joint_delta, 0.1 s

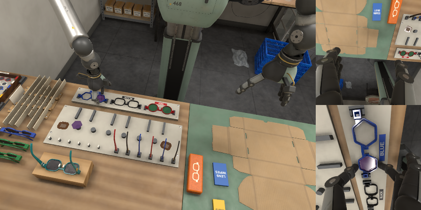R joints 90 68 -124 115 -58 -13 -47, 387 -370 29, 0 0 -100, -100 1 0, 46, tips 0 -33 145, 23 91 138, 0 31 147, -23 91 138. L joints 137 46 -131 113 -75 27 -121, 486 290 327, 0 0 -100, 0 -100 0, 126, tips 0 76 145, 23 -74 147, 0 -74 147, -23 -74 147. Torso joints 780. Base. Camera 991 -34 815, -61 -4 -79, -16 98 8

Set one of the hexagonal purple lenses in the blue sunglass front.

R500500500500500500500505t500499500i500502499m500503500r500502499 B500500500
